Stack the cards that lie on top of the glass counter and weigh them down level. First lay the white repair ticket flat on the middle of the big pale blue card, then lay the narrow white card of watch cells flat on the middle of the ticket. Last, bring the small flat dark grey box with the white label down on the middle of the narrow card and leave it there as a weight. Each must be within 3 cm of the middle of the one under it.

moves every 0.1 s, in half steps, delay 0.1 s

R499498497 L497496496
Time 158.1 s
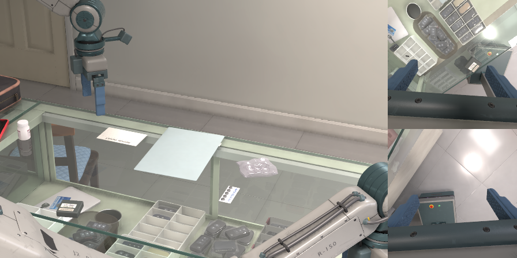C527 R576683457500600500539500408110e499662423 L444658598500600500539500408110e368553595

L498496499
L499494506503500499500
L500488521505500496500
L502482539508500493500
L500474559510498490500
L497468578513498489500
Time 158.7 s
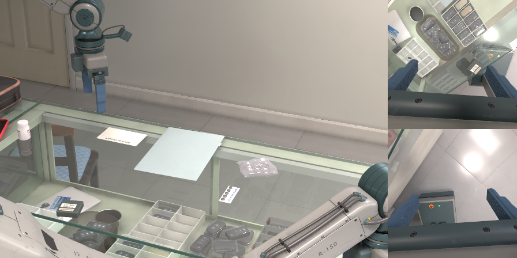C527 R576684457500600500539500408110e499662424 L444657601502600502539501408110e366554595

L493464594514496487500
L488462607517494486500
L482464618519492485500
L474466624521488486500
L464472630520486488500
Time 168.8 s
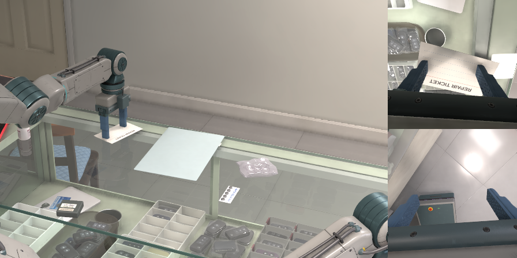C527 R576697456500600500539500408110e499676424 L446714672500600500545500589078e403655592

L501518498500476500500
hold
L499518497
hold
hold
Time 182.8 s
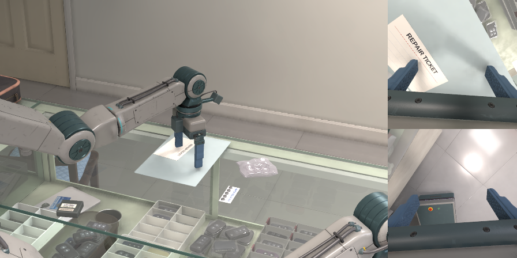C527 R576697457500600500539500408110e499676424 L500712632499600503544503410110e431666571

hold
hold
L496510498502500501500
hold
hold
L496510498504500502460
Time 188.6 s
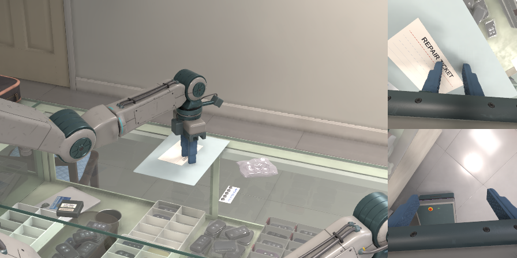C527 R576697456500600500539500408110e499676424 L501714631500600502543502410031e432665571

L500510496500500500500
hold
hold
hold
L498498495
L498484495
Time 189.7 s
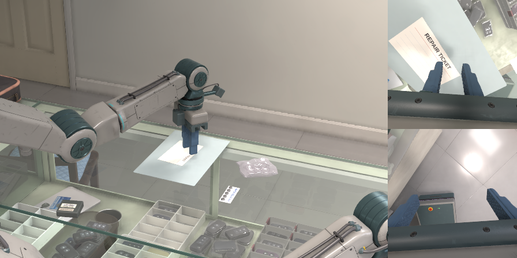C527 R576697457500600500539500408110e499676424 L502704629500600502546502411031e432665571

L544476406498460495500
L549492397499456493500
L549498397499454493500
L545498395499452493500
L544496397499454493500
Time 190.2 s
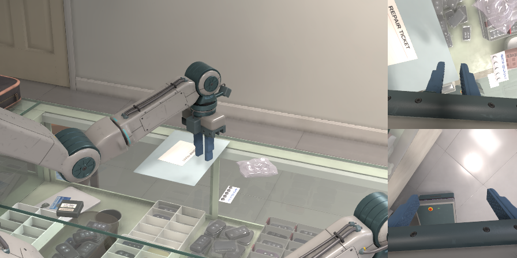C527 R576697457500600500539500408110e499676424 L512700609504600503572499430025e435672562

L543496398499456493500
L543496403499458493500
L538498416499462493500
L532498428498468495500
L524498447500476496500
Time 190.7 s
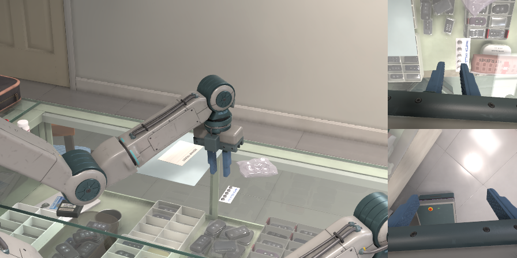C527 R576697457500600500539500408110e499676424 L521700588508600504590495457025e441679549

L516496461499482497500
L508498477
hold
hold
hold
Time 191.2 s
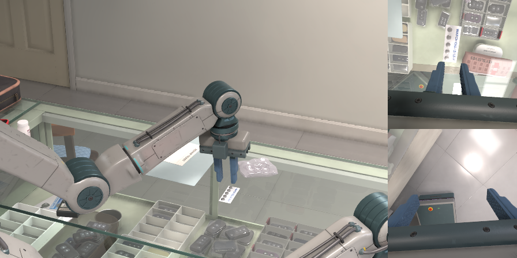C527 R576697457500600500539500408110e499676424 L524700582509599505594493466025e443680543

hold
L498496499
hold
L500496500
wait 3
L496510507499502502500
L497522514497502505500
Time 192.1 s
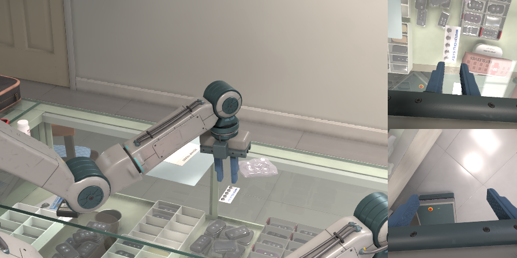C527 R576697457500600500539500408110e499676424 L524700582509599505594493466025e443680543

L498538524495504509500
L500546530494506511500
L498550529494508511500
L498546521495506509500
L499536511
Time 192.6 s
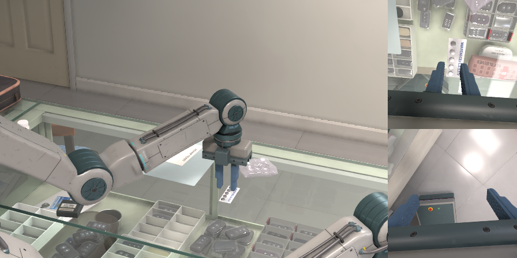C527 R576697457500600500539500408110e499676424 L524710588502600501593499462025e445677546

L498524504
L498512499
hold
hold
hold
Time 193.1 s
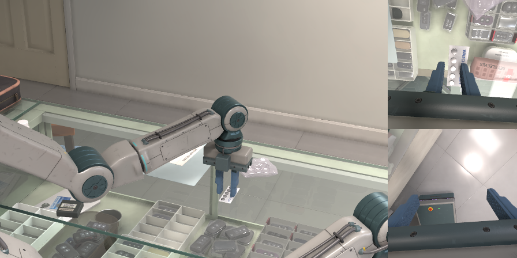C527 R576697457500600500539500408110e499676424 L524714589501600500592499462025e445676547

L496500498500500500484
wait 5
L498500499
L498496499
L498490499
L498478499
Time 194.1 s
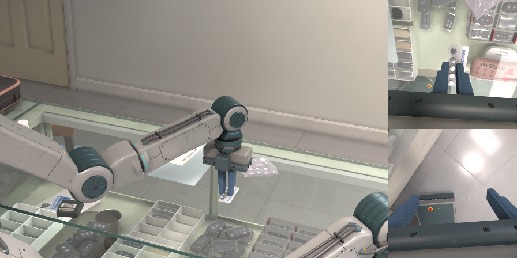C527 R576697457500600500539500408110e499676424 L524714589501600500592500462011e445676547

L498468499
L496462498
L497462496
L498472499
L498484499
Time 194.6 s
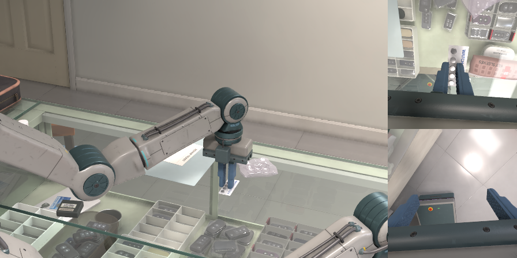C527 R576697457500600500539500408110e499676424 L524708589501600500592499462011e445675547

hold
hold
hold
L499486497
L497474501
L489468517
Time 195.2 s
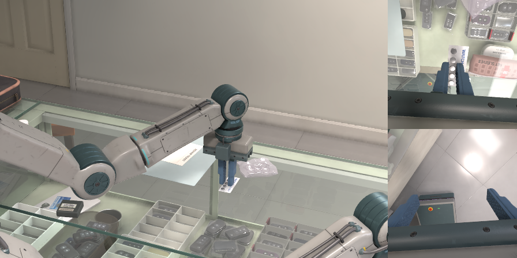C527 R576697457500600500539500408110e499676424 L524706589501600500592500462011e446674547

L475470539500502500500
L459480564500504500500
L447490585500504500500
L438500603500504500500
L433502612500506500500
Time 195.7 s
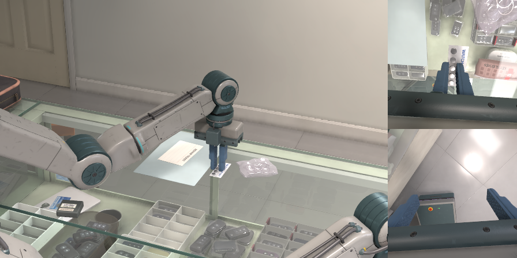C527 R576697457500600500539500408110e499676424 L518702601501600500592500460011e443672554

L431502615
L431502615501506498500
L429500614501506498500
L430502612
L435508604502504501500
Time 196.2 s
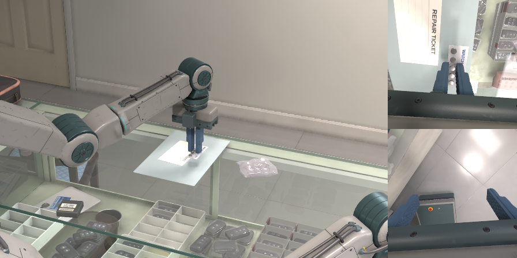C527 R576697457500600500539500408110e499676424 L503703626501600500590499456011e434667569

L444520591502504501500
L463534560
L478546532
L492544507
L496532500
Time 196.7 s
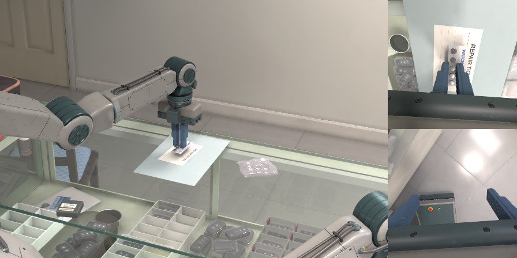C527 R576697457500600500539500408110e499676424 L494710642501600500589499454011e430660577

L497516496
hold
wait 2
L499500497500500500509
hold
hold
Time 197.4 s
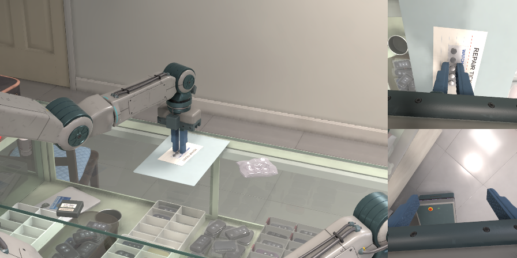C527 R576697457500600500539500408110e499676424 L494713642501600501589500454011e430660577

hold
L499498497
L499488497
L497476496
L498452495
L492436489501500498540
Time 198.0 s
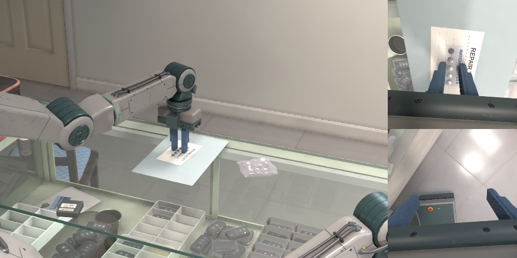C527 R576697457500600500539500408110e499676424 L494712642501600500589500454020e430660577

L476432469502496496540
L455444444505494496540
L435464418506490494540
L425480403509488491540
L419492393507486490540
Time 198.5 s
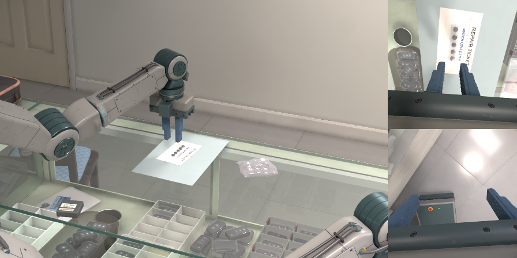C527 R576697457500600500539500408110e499676424 L489701635503600503590498457035e419669577

L417494389506486492522
L417496389506486494500
L417496389504486493500
L417496389503486495500
L416494391500486496500
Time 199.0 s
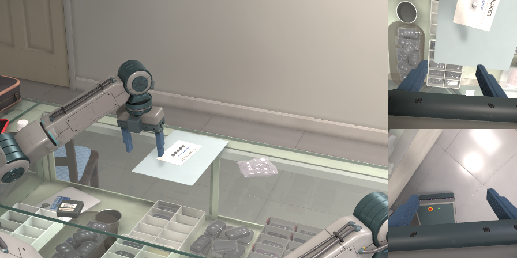C527 R576697457500600500539500408110e499676424 L471700612509599511594495466078e390683575

L416494391499486497500
L414496390498486499500
L415496388496486500500
L415496388495486502500
L417494392492486502500
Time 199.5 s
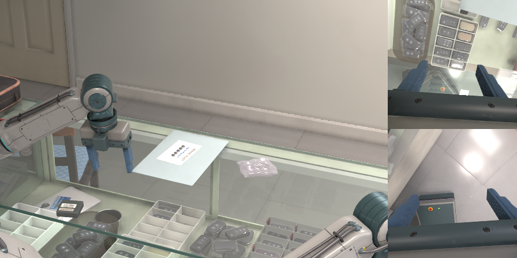C527 R576697457500600500539500408110e499676424 L453699589511599512597493476078e365682575

L422496397492486502500
L430496410494488503500
L441496423495490502500
L454496441496492503500
L466496457
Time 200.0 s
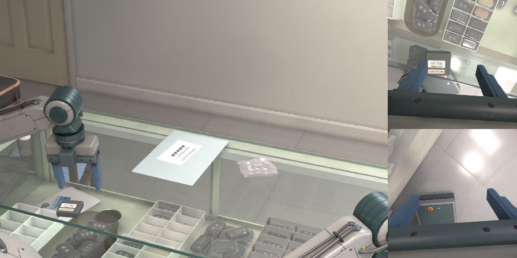C527 R576697457500600500539500408110e499676424 L437698569508599510599493485078e349676576

L480498473497496501500
hold
hold
hold
L495508504496500503500
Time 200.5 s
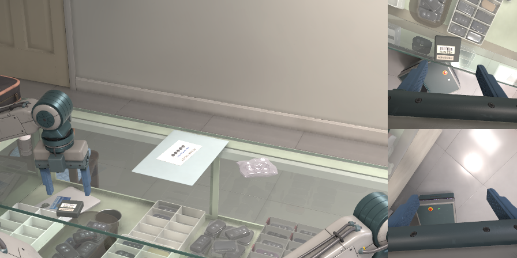C527 R576697457500600500539500408110e499676424 L433698563508599508599493488078e345674576

L493522512494500506500
L490540522490500510500
L489552524488500509500
L490554519491500509500
L493552512
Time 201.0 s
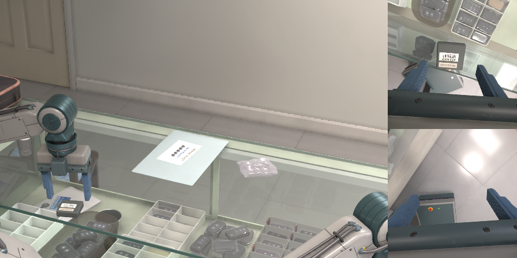C527 R576697457500600500539500408110e499676424 L431704566503600503599498488078e343673576

L496540503498500504500
L498526499
L499512497500500500500
hold
hold
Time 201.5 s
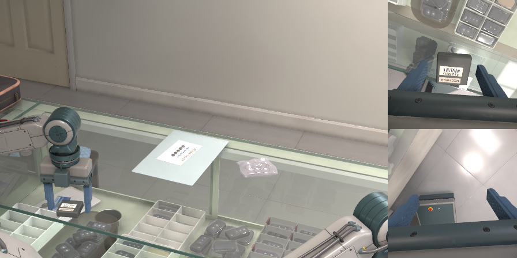C527 R576697457500600500539500408110e499676424 L431713568500600500599500488078e343678572

hold
hold
L497496496500500500469
hold
hold
hold
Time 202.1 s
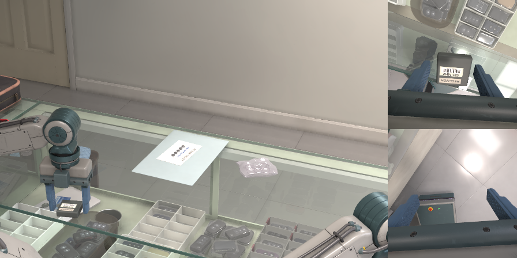C527 R576697457500600500539500408110e499676424 L431713568500600500599500488060e342678572

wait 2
L498494499500500500495
L498490499
L498482499
L499472497
L499464497
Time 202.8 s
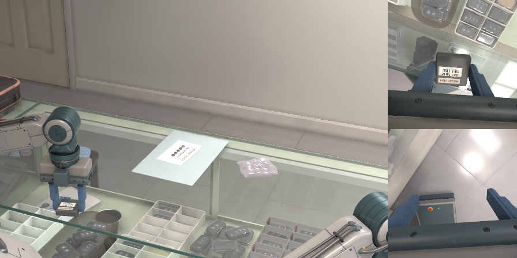C527 R576697457500600500539500408110e499676424 L431712568500600500599500488051e342677573

L499462497
L499468497
hold
L497490496
hold
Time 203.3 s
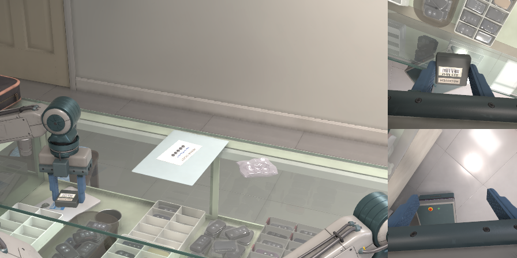C527 R576697457500600500539500408110e499676424 L431706568500600500599500488051e343672577

hold
hold
L498486499
L502476501
L513468514504502497500
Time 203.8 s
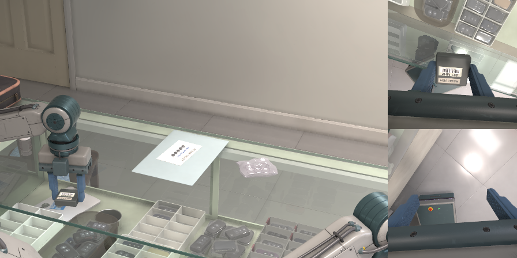C527 R576697457500600500539500408110e499676424 L431705568500600500599500488051e343672577

L527468530505504496500
L546476554507508495500
L561486572511512492500
L574496585514514491500
L581498594515514490500
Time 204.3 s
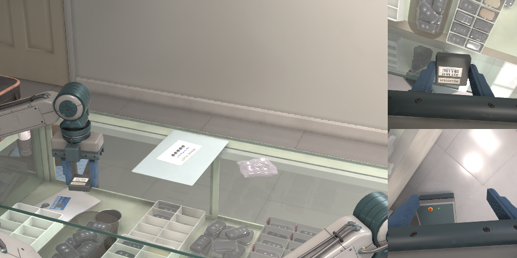C527 R576697457500600500539500408110e499676424 L439700578504600504599497483051e350673580

L586498598514514491500
L587498599513516493500
L587498599509516496500
L586498598506516497500
L585498596503514499500
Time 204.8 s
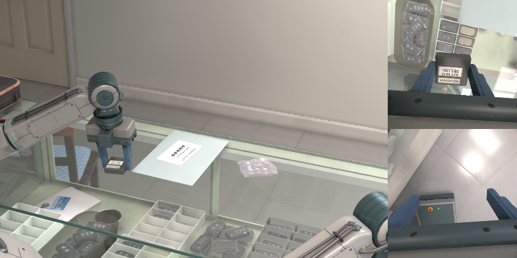C527 R576697457500600500539500408110e499676424 L458701600509599511596494472051e370682576

L585498596501516503500
L585498596497516505500
L584498593495516509500
L580498588493514510500
L575498584493514510500
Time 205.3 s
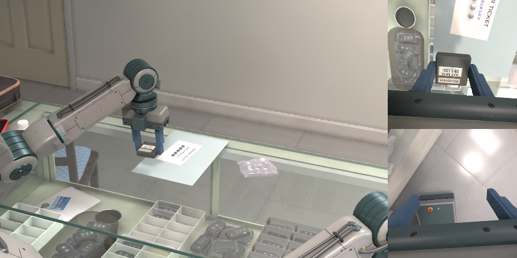C527 R576697457500600500539500408110e499676424 L477701621507600507592496461051e397681576

L565498574494512508500
L554496561494510508500
L540496544496508507500
L529496531498506504500
L517496516499504502500
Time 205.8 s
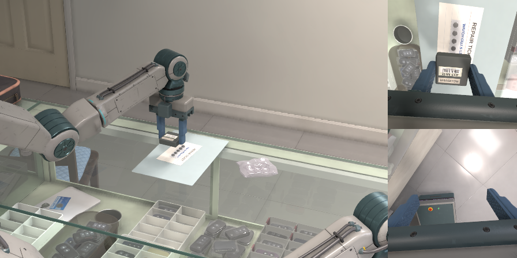C527 R576697457500600500539500408110e499676424 L490701636501600500589499454051e421668577

hold
L500496500
hold
hold
L502510505
L506524514
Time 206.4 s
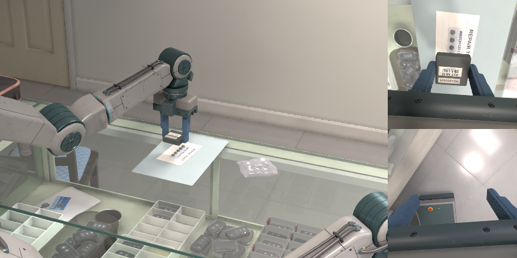C527 R576697457500600500539500408110e499676424 L492701638501600500588500453051e425664577

L509538521
L511544522502500501500
L508538515
L502528505
L498514499
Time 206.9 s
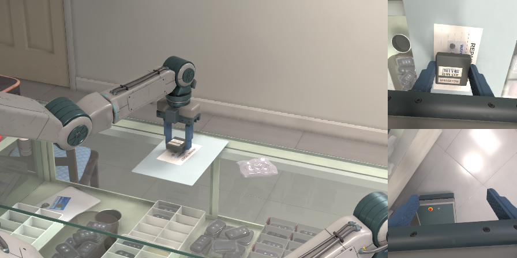C527 R576697457500600500539500408110e499676424 L494710642500600500588500453051e430660577

hold
hold
hold
hold
hold
hold
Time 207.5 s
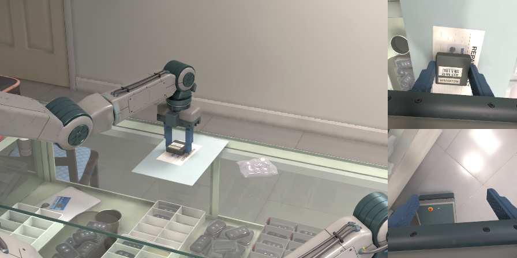C527 R576697457500600500539500408110e499676424 L494712642500600501588500453051e430660577

hold
L499498497501500498521
hold
hold
L497498496500500500500
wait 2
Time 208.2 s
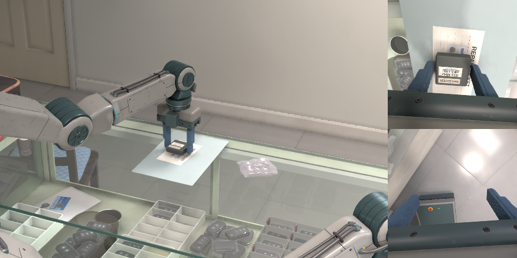C527 R576697457500600500539500408110e499676424 L494712642500600501588500453070e429660577

hold
L497486496
L497476496
L499460497
L499444497
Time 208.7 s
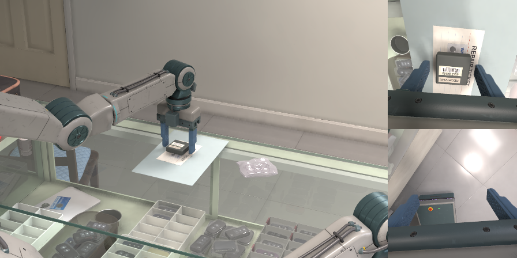C527 R576697457500600500539500408110e499676424 L494711642500600501588500453072e429660577

L497426494
L494412490
L493412487
L491420486
L493436487
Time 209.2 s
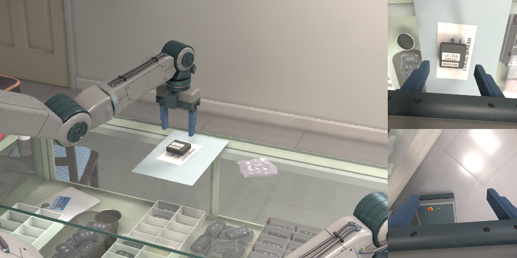C527 R576697457500600500539500408110e499676424 L493696641501600501588500453072e429659579

L494454490
L497472494
hold
hold
hold
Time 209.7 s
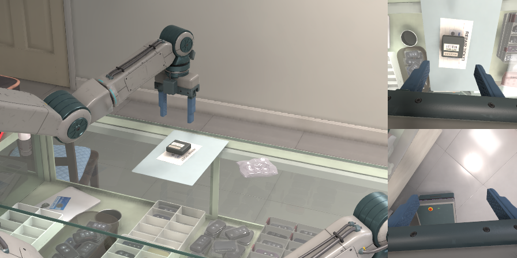C527 R576697457500600500539500408110e499676424 L493687640500600501588500453072e428657580

L497496496
hold
hold
L498496495
hold
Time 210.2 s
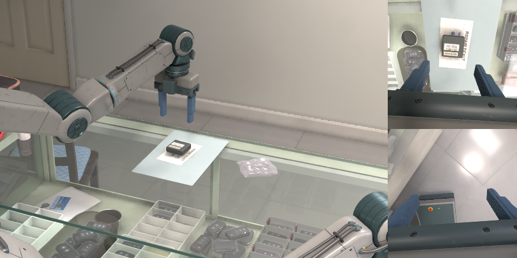C527 R576697457500600500539500408110e499676424 L492687640500600501588500453072e428657580

hold
hold
hold
hold
hold
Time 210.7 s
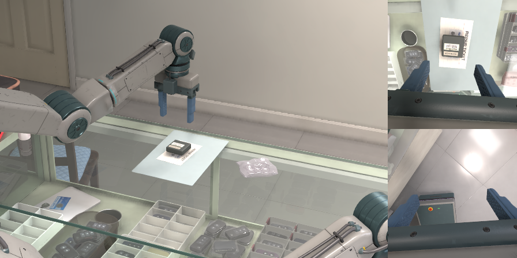C527 R576697457500600500539500408110e499676424 L492687640500600501588500453072e428657580

done
